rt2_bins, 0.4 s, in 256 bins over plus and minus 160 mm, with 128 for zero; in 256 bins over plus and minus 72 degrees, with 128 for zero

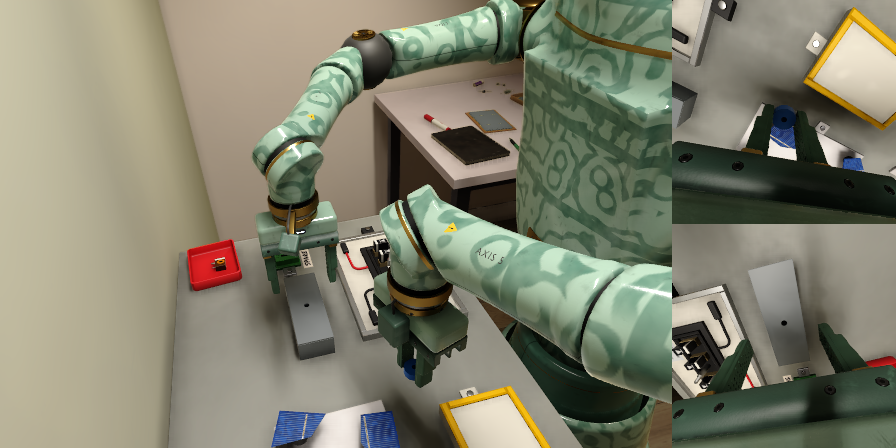R 548 9 95, 0 -1 -100, 100 7 0, 78. L 431 202 93, 0 0 -100, -36 93 0, 25. Base. Camera 562 556 576, -11 -81 -57, -98 17 -6

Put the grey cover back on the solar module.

0 129 128 95 128 128 128 100 128 128 128 128 128 128 218 128 128 128
